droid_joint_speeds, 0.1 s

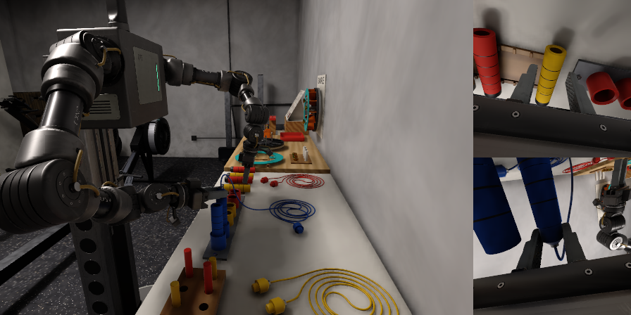R joints 20 55 -98 124 48 -7 -154, 374 -164 159, 76 63 -17, -64 77 0, 29. L joints 82 23 -119 95 -63 -1 -24, 443 205 69, -17 1 -99, -9 -100 0, 42. Torso joints 836. Base. Camera 473 -924 474, -6 96 -26, 100 5 -2

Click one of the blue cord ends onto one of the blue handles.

[0.05, 0.07, -0.04, 0.21, 0.03, -0.10, -0.10, 1.00, 0.01, 0.01, 0.00, 0.04, 0.00, -0.02, 0.02, 0.62, -0.001, 0.000, 0.000, 0.00]
